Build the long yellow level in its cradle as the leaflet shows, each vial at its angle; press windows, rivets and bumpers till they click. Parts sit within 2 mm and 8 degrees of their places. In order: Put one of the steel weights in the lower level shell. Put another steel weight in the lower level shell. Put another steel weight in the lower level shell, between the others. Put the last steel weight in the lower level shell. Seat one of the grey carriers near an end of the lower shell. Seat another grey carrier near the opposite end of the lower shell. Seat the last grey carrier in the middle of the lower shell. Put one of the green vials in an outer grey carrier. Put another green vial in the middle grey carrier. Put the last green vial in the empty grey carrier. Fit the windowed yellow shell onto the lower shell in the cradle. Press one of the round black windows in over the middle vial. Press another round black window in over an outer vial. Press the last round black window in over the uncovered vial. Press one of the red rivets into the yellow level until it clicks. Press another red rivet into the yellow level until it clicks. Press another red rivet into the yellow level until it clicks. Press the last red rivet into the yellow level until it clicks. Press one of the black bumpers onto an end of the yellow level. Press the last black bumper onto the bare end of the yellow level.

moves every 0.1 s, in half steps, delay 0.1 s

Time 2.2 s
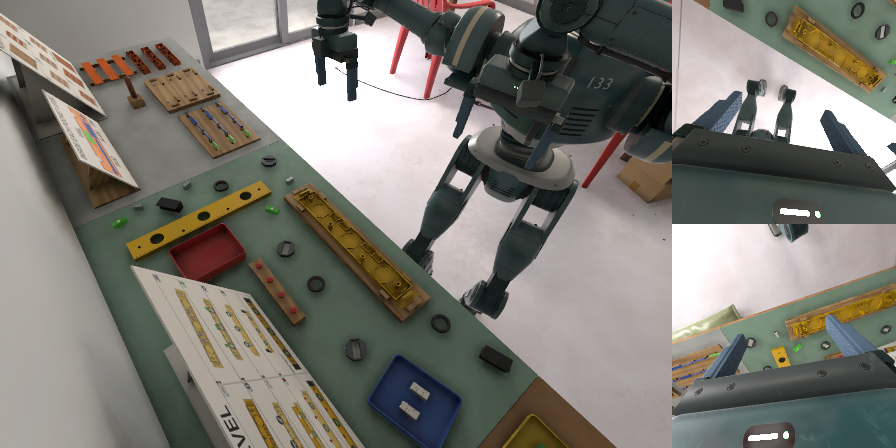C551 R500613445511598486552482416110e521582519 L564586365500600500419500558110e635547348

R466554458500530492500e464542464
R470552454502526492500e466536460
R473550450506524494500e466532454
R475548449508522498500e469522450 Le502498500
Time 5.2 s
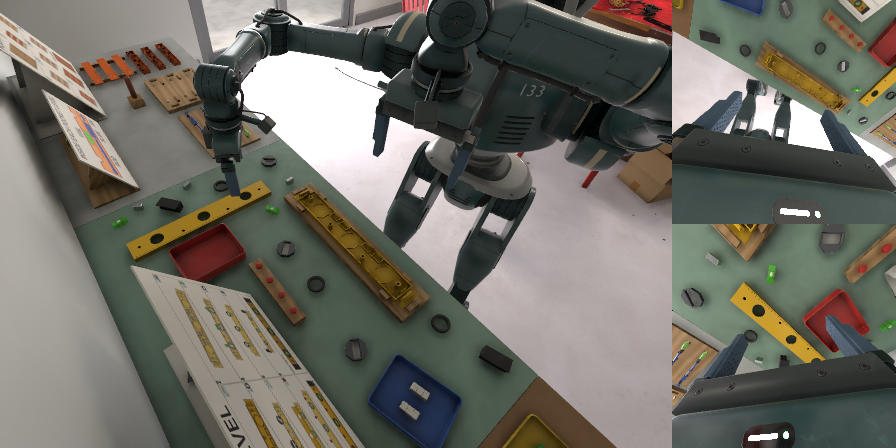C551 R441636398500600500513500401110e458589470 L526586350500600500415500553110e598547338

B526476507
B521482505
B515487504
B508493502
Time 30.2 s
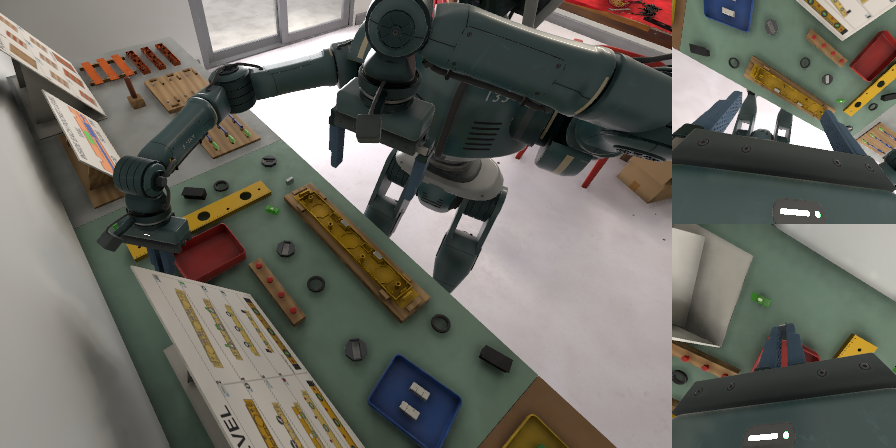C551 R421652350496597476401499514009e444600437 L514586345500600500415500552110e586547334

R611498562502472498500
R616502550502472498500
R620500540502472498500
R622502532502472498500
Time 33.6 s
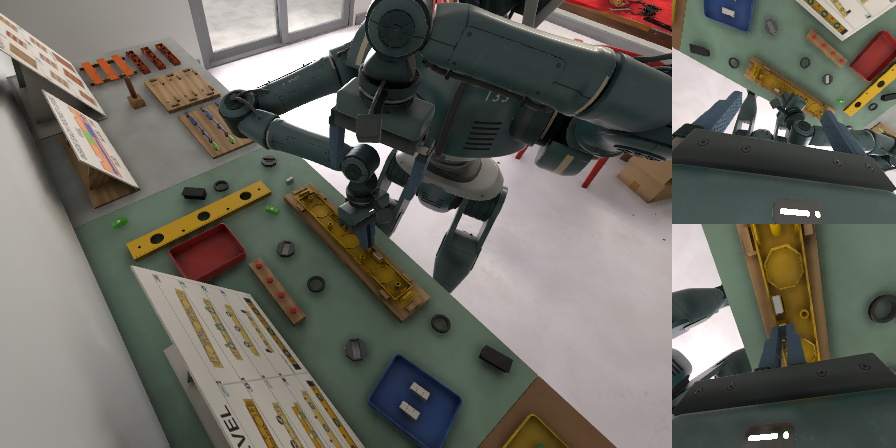C551 R521665373514597481422499438009e450613424 L514586345500600500415500552110e586547334

hold
hold
hold
hold
R500492500 L500516492500496500500
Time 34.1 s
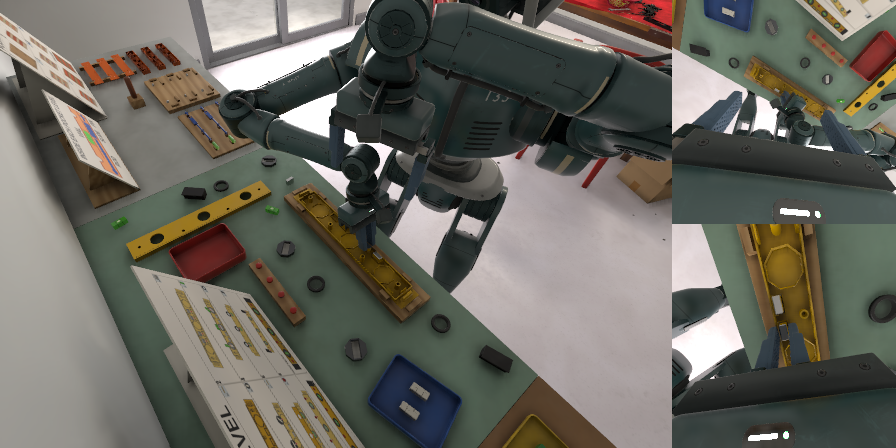C551 R521665373514597481422499438015e450613424 L514586345500600500415500552110e586547334

R500480500 L501538482500490500500
R500468500e496474492 L500562470500484500500
R496460504502504500500e494472496 L500582462500478500500
R477460525508520496500e485476527 L500598454500474500500
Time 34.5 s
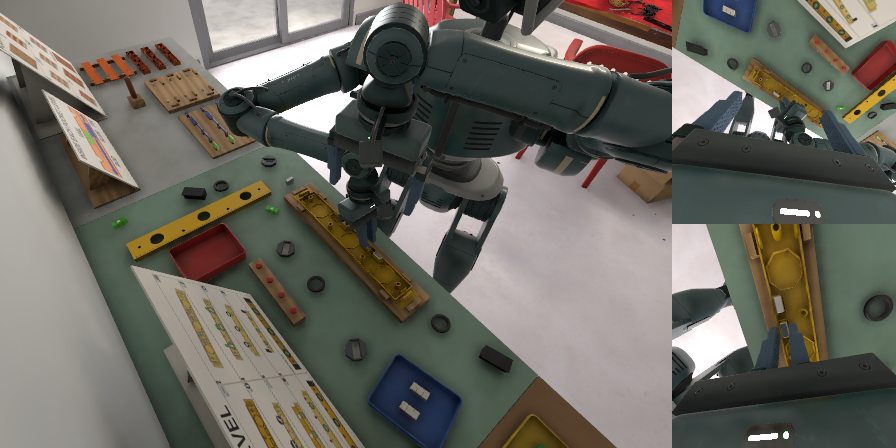C551 R521659373514597481421499438015e450608423 L514596341500600499410500544110e588552330

R455468552516536493504 L499602452500474500460
R434482573522550491500 L499606450500472500460
R424494582524558493500 L501604452500472500460
R421502588526562493500 L501604452500472500460
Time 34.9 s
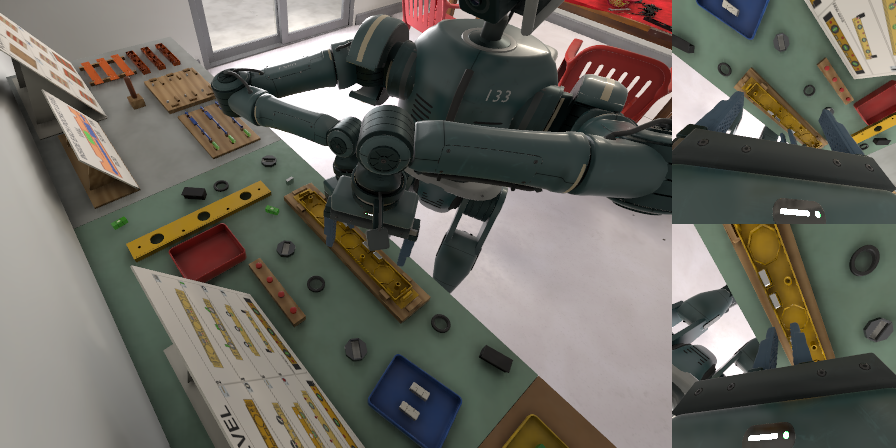C551 R509653385515598489407510466019e444604444 L514619330500600500403500524097e588563324

R421506590526562495500 L499606450500472502460e497546484
R421508590528562497500 L499606452500472502468
R421508590528562499500 L500604454500474500500
R419510590528562501500 L500604460500474500500
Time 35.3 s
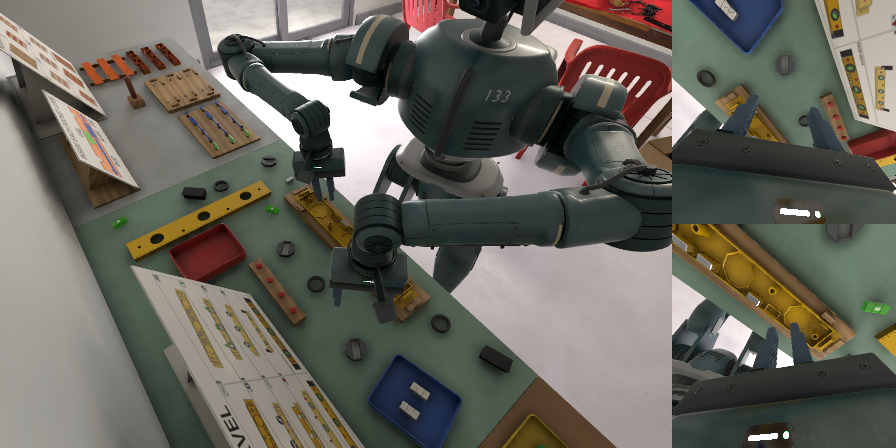C551 R492654405516599501402516515019e447597473 L514643319500600500400500503061e587575320

R421510588528562503500 L500594468500476500500
R426516582526558505500 L499570480498484500500
R432520575524552505500 L499550488498490500500
R453526554518538505500 L498524496
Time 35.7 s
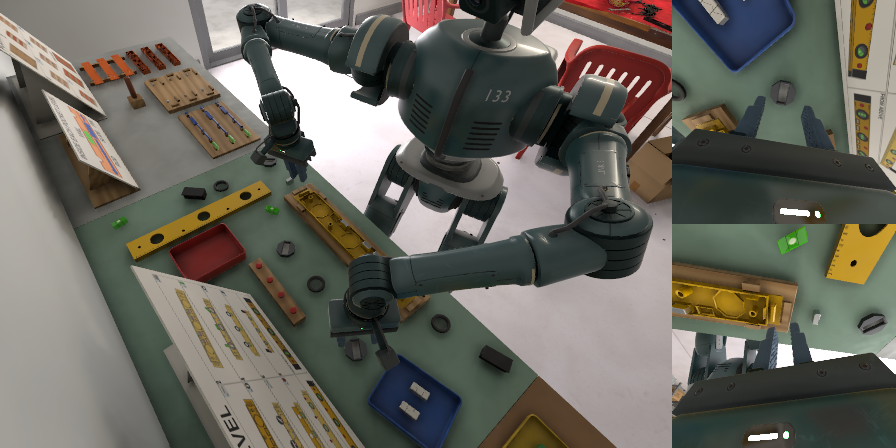C551 R475657425517598513420506560019e455590492 L514661313501600500401501487051e585584320

R472528531512522505500
R487518511504510502500 L500498500500500502500
hold
hold
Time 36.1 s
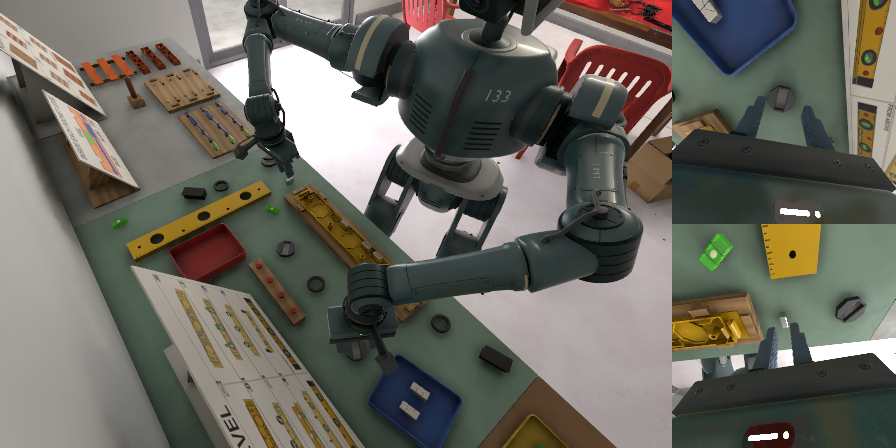C551 R470662431518597517430500572019e457589494 L514663313500600500401500486051e585585320

L500500500
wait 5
R502500500
hold
hold
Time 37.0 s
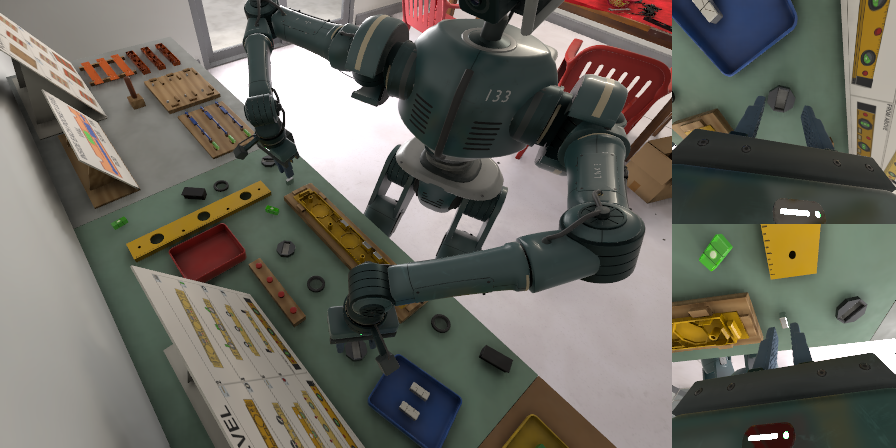C551 R470662431517597517430500571019e456589494 L514663313500600500401500486051e585585320

hold
R502510502502500500500
R504518504
R504526504
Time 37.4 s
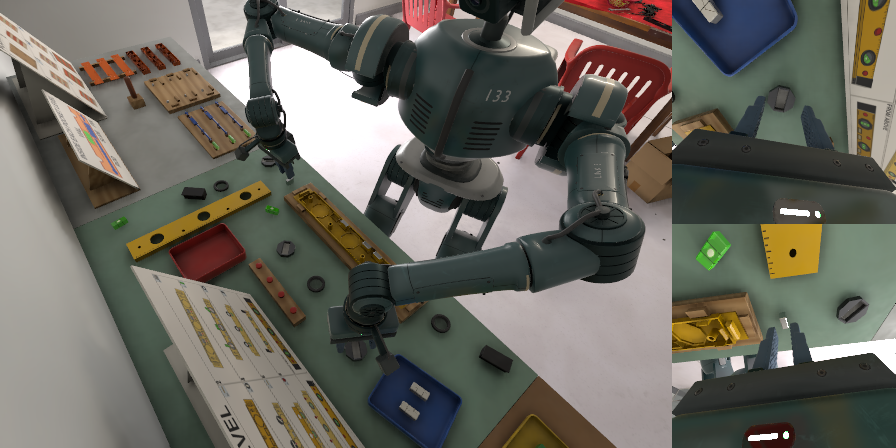C551 R471664431517597518430499571019e456589493 L514663313500600500401500486051e585585320

R506530504
R506526504
R504516502
R502508502
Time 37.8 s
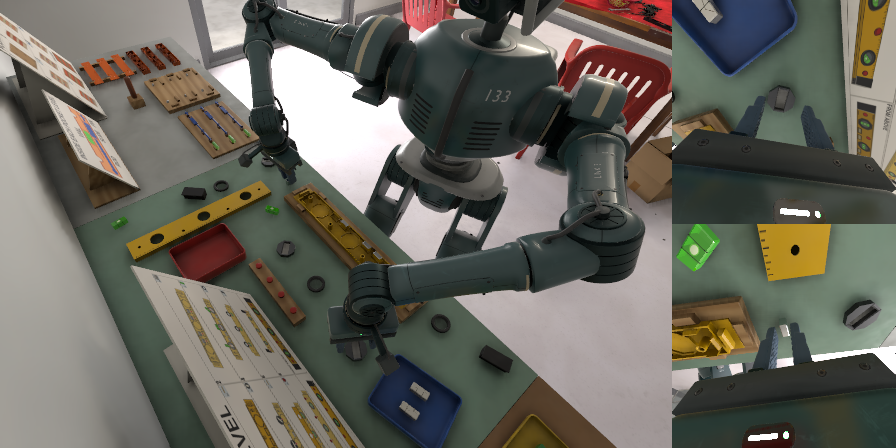C551 R472669432517597518430499571019e455590492 L514663313500600500401500486051e585585320

hold
hold
R500500500500500500487
hold
hold
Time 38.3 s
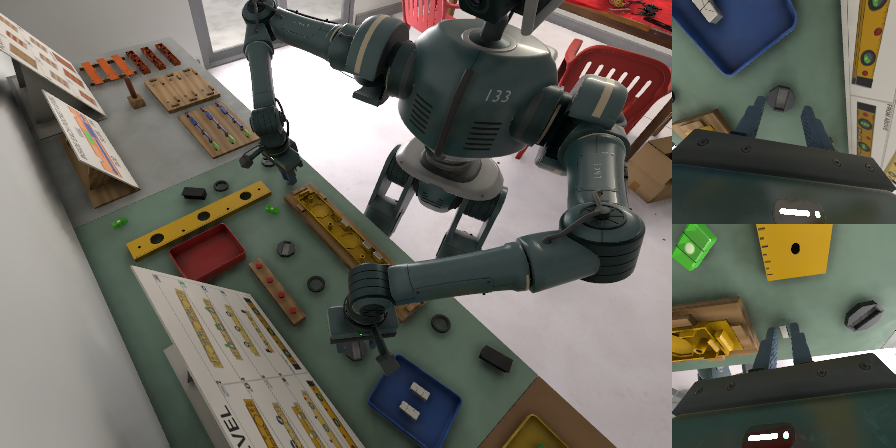C551 R472669432517597518430499571011e456590492 L514663313500600500401500486051e585585320

hold
hold
R500500500500500500496
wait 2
R500490500
R498478500
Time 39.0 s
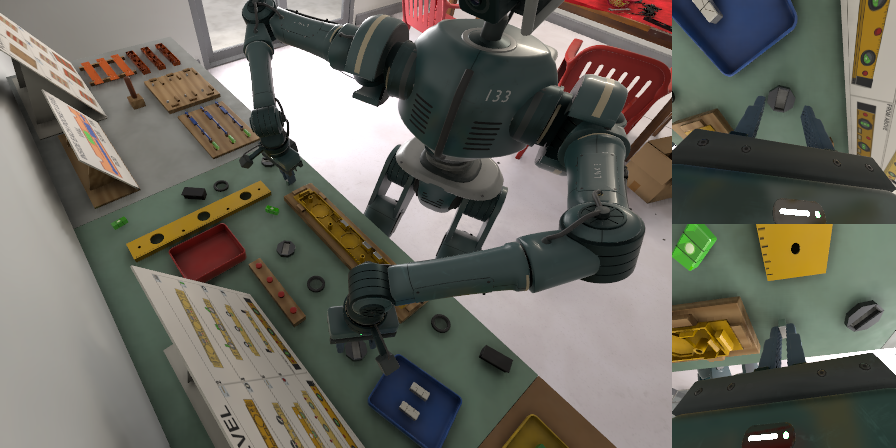C551 R472668432517597518430499571009e456590492 L514663313500600500401500486051e585585320

R500466500
R500458500500496500500
R506452492498480500500
R517452479494462502500
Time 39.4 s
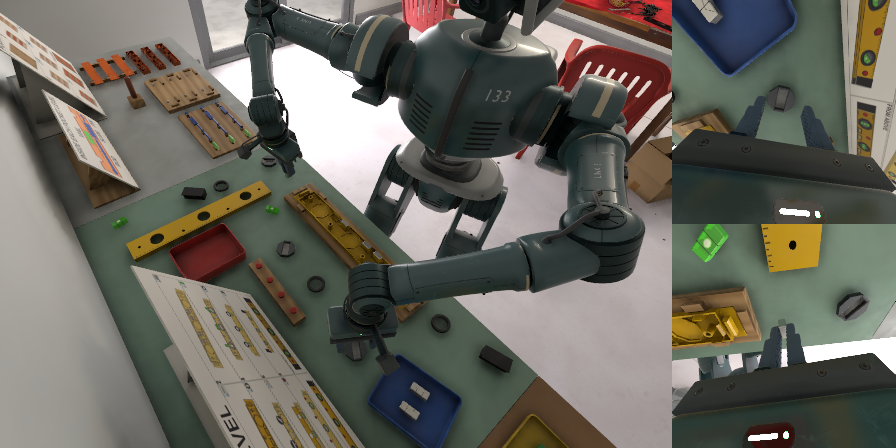C551 R472659431516597518425500567009e457588494 L514663313500600500401500486051e585585320

R532462462494446504500
R545474450494440502500
R551484445496436502500
R551492443496436502500e457532394
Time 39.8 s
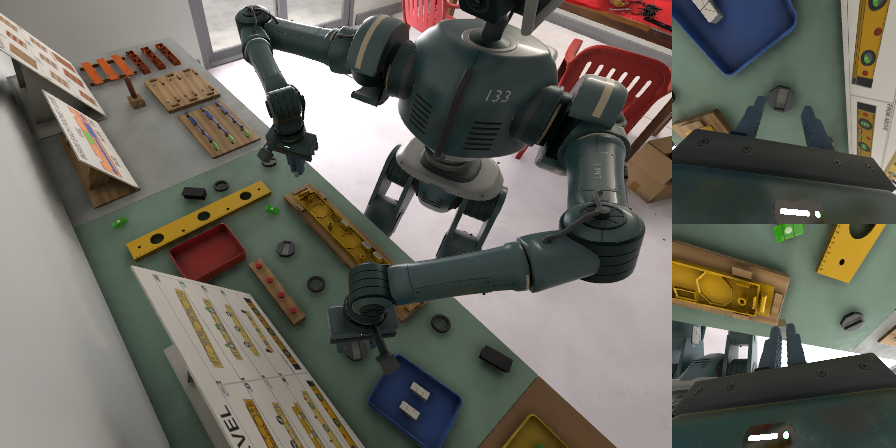C551 R481653421506598518404501527009e449595480 L514663313500600500401500486051e585585320

R551496441498436502500e464524378
R551498441500438502500e477528369
R553504443502438502500e489532367
R553508441502436502500
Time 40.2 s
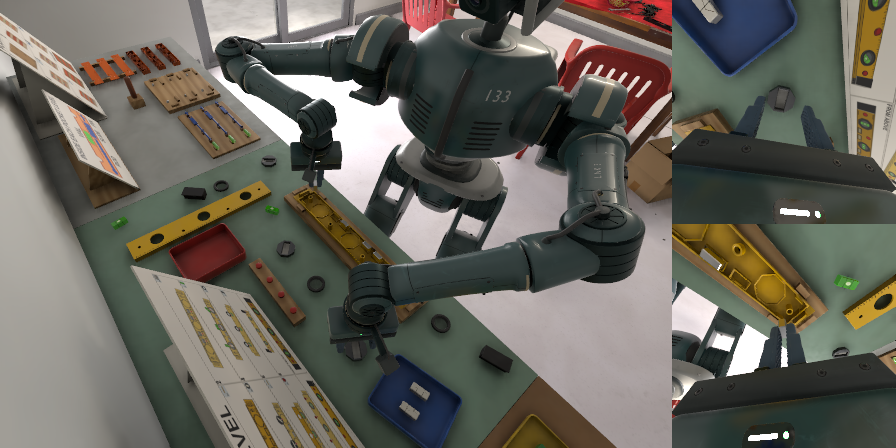C551 R493653408495598519402499479009e444601451 L514663313500600500401500486051e585585320

R549514444504440500500e512514378
R543520452504446500500e520498395
R528524467504460500500
R515526483502476500500
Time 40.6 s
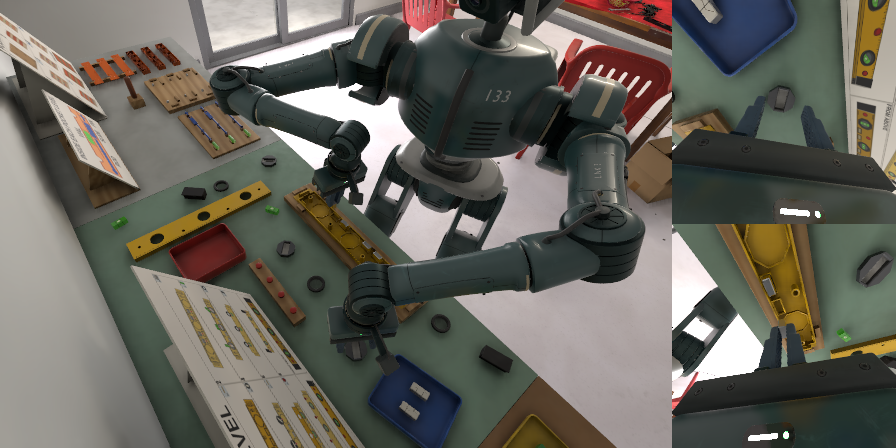C551 R502657397486597519419500442009e447603428 L514663313500600500401500486051e585585320

R504516494500490500500
hold
R500500502
hold
